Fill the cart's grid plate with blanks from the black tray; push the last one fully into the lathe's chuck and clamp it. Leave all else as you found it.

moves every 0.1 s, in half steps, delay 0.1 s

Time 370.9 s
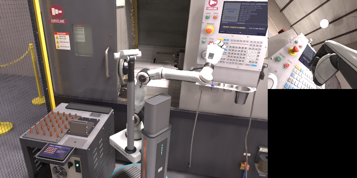C524 R649577619562485577491401488000t530562614i525567676m509562605r486557594l468555585e521632606

Ri500499500
Ri500500501
hold
hold
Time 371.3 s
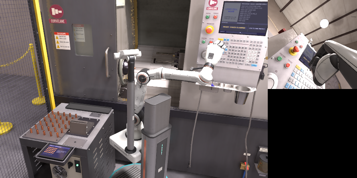C524 R649578620562485577491401488000t530562614i525568677m509562605r486557594l468555585e521632606

Rt500501505i499507502m500500502
Rt498495532i498526506m499501521r500498511l500499503
Rt494467558i500550506m497525553r499503540l501498527
Rt492433554i505570499m497568566r497545572l497522559
Rt494430527i505551496m497580546r497582565l490569562
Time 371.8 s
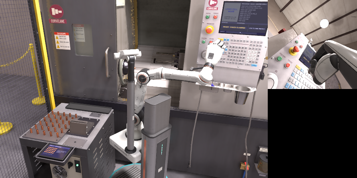C524 R649578620562485577491401488001t528556648i523593682m508564632r486554610l469552593e521632606

Rt498457504i504526496m500560517r498578534l489587532
Rt499484498i503512497m500526501l496561502
Rt499494499m501509500r500520497l501530491
Rt500496499i501506498r500512498
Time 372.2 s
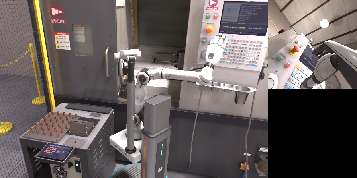C524 R649578620562485577491401488135t522488676i529643679m506646678r482638675l459635651e521632606

Rm500501500l500506497
hold
Rl500501500
hold
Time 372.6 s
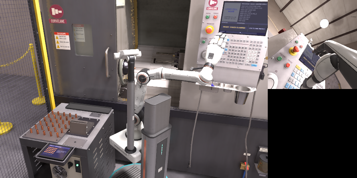C524 R649578620562485577491401488136t522484675i530646678m506649678r482650673l460646646e521632606

hold
hold
hold
hold
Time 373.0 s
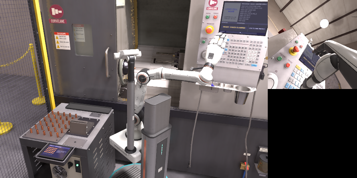C524 R649578620562485577491401488136t522484675i530646678m506649678r482650673l460647646e521632606

hold
hold
hold
hold
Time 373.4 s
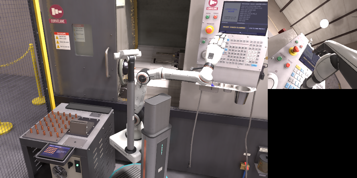C524 R649578620562485577491401488136t522484675i530646678m506649678r482650673l460647646e521632606

done
